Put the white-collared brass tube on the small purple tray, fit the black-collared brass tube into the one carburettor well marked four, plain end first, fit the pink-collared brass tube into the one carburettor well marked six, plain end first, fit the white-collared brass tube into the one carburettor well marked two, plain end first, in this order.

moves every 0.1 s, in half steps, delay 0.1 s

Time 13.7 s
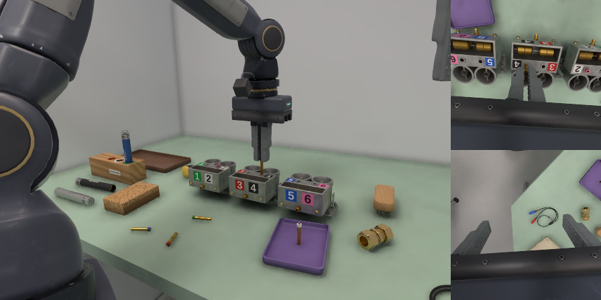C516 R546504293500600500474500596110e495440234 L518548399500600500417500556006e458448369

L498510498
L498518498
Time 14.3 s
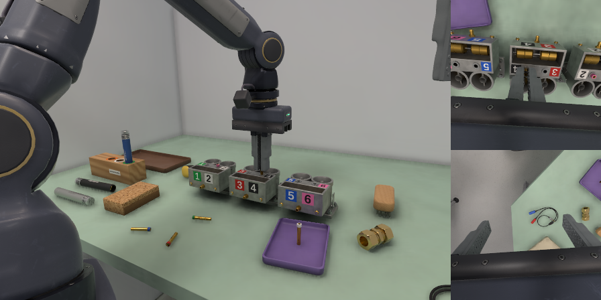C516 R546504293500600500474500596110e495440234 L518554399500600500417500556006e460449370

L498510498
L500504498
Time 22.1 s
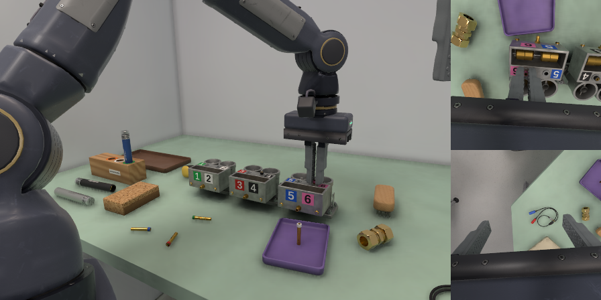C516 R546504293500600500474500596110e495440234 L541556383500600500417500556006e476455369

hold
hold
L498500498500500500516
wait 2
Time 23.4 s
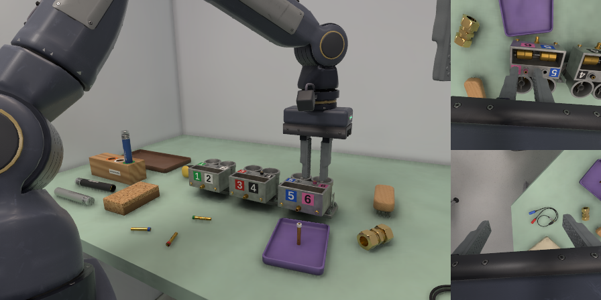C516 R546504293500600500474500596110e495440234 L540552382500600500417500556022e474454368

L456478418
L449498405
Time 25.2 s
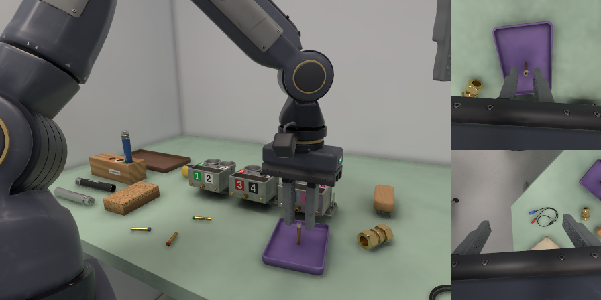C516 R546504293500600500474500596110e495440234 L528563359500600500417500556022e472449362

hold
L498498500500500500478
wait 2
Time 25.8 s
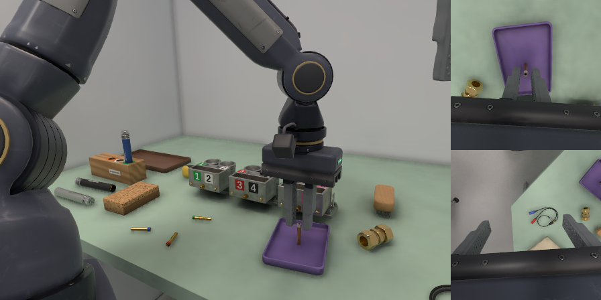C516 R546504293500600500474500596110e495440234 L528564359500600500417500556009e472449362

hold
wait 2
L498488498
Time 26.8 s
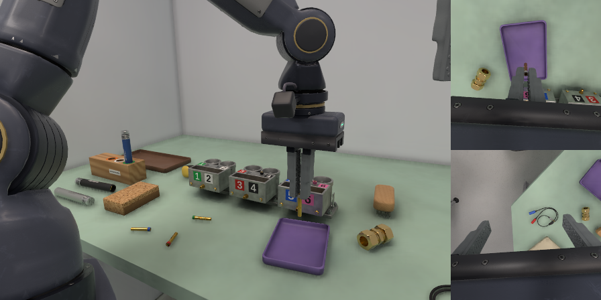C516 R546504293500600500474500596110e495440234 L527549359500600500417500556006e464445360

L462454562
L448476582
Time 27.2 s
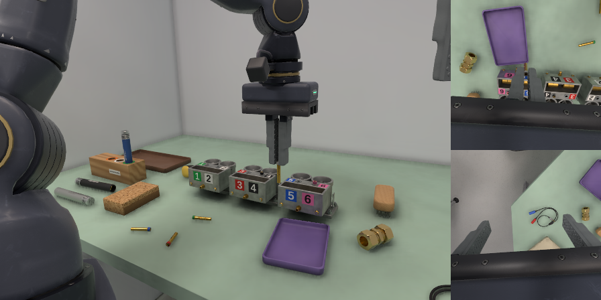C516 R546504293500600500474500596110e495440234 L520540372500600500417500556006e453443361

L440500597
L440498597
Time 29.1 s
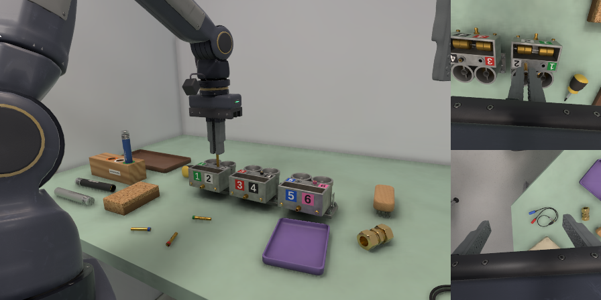C516 R546504293500600500474500596110e495440234 L494548415500600500417500556006e448445368

L500502498
L500508498
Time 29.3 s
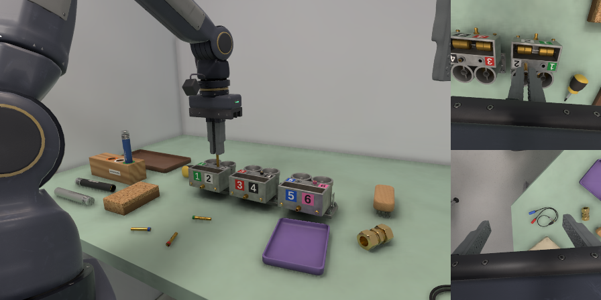C516 R546504293500600500474500596110e495440234 L494548415500600500417500556006e448445368

L500518498
L498524498
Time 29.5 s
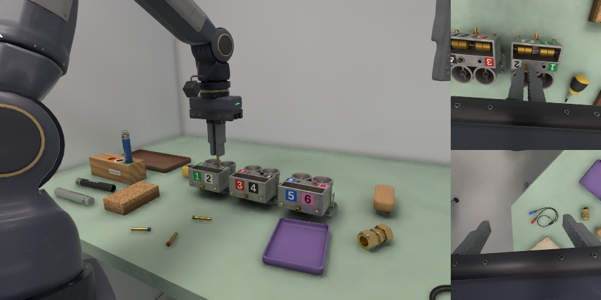C516 R546504293500600500474500596110e495440234 L495549415500600500417500556006e449446369

L498528498
L498524498
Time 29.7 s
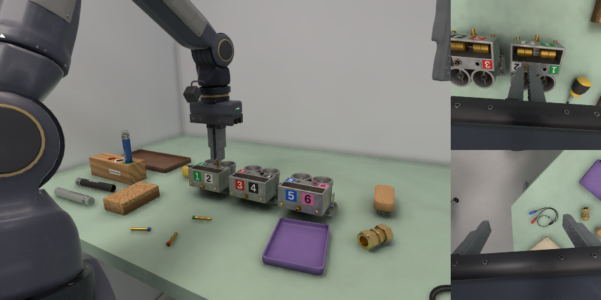C516 R546504293500600500474500596110e495440234 L494552415500600500417500556006e450446370

L500518498
L500512498
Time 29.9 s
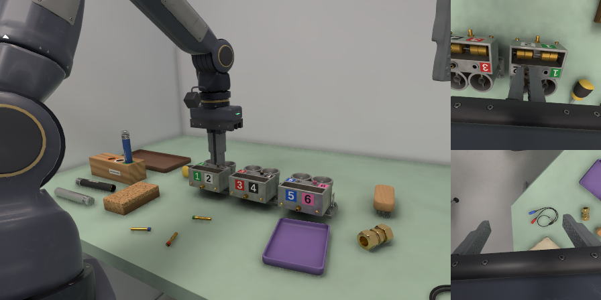C516 R546504293500600500474500596110e495440234 L494555414500600500417500556006e451447371

hold
hold
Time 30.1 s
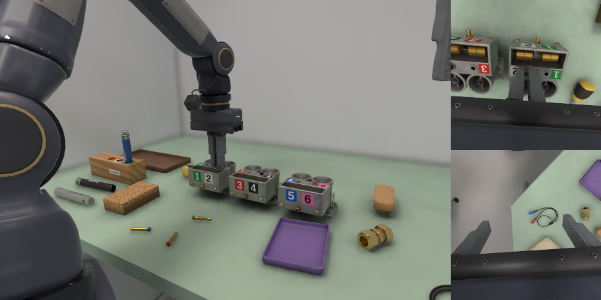C516 R546504293500600500474500596110e495440234 L494556415500600500417500556006e452448371

hold
L500502498500500500516
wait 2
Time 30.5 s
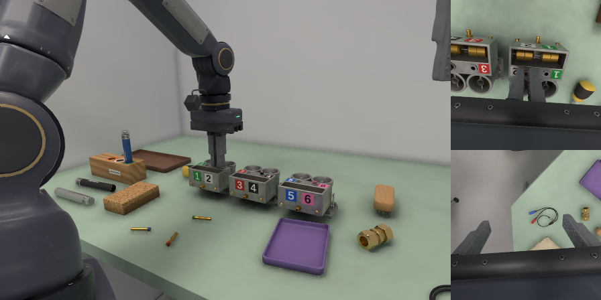C516 R546504293500600500474500596110e495440234 L494556415500600500417500556006e452448371

hold
L498498498
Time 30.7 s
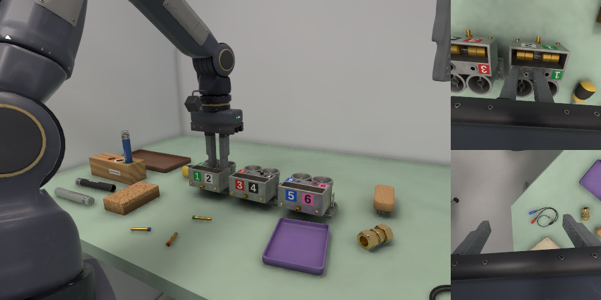C516 R546504293500600500474500596110e495440234 L495556415500600500417500556022e452448371

hold
L498492498
L498484498
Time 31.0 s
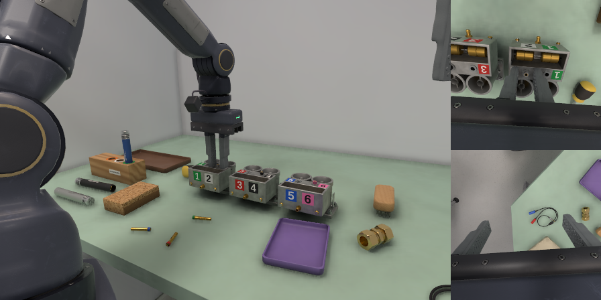C516 R546504293500600500474500596110e495440234 L495556415500600500417500556022e452448371

L498468498
L497452496
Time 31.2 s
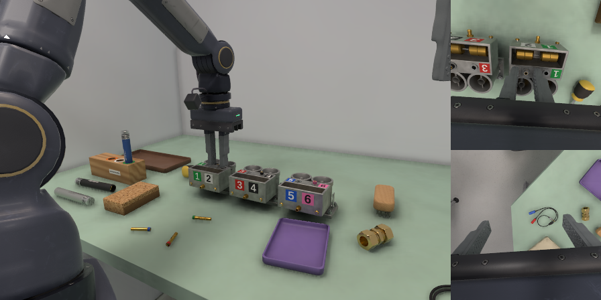C516 R546504293500600500474500596110e495440234 L494554414500600500417500556022e451447371

L493436489
L486426480
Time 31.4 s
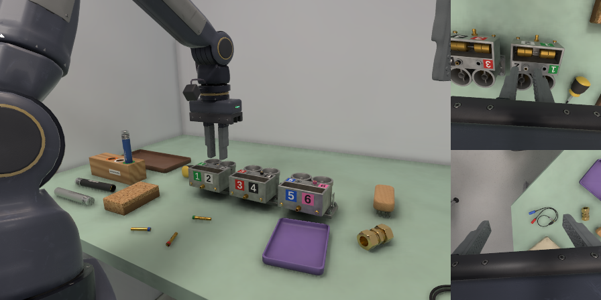C516 R546504293500600500474500596110e495440234 L494549414500600500417500556022e449446369

L483426476
L483432474
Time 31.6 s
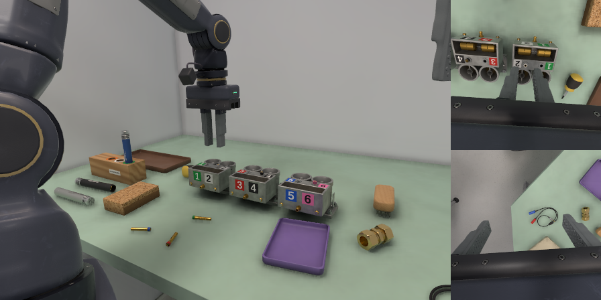C516 R546504293500600500474500596110e495440234 L493541412500600500417500556022e445444366

L487444478500500500500
L490464485
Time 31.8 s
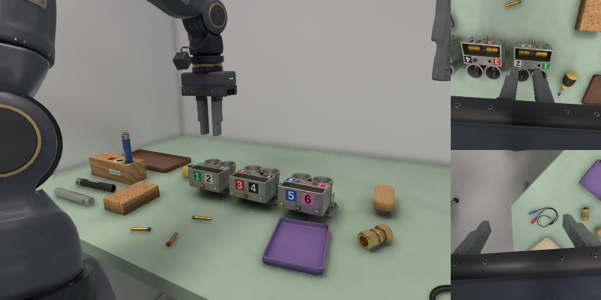C516 R546504293500600500474500596110e495440234 L491534410500600500417500556022e440442362

L493480491
hold
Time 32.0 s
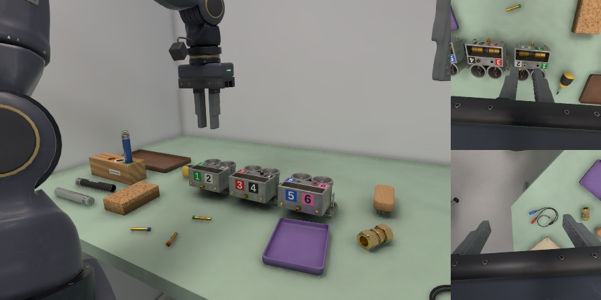C516 R546504293500600500474500596110e495440234 L490531409500600500417500556022e438441360

L498496498
hold
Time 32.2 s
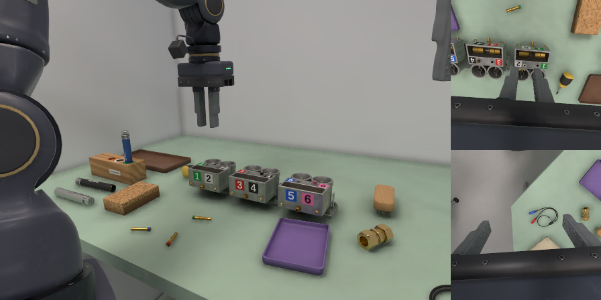C516 R546504293500600500474500596110e495440234 L490531408500600500417500556022e437441360

hold
hold
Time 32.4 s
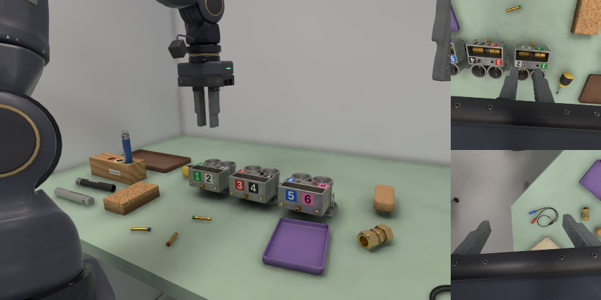C516 R546504293500600500474500596110e495440234 L490531408500600500417500556022e437441360

hold
hold
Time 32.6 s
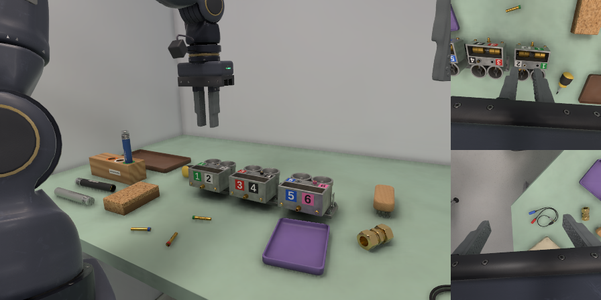C516 R546504293500600500474500596110e495440234 L490531408500600500417500556022e437441360

hold
hold
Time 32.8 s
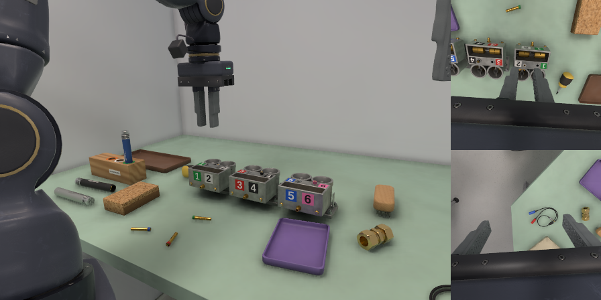C516 R546504293500600500474500596110e495440234 L490531408500600500417500556022e437441360

done
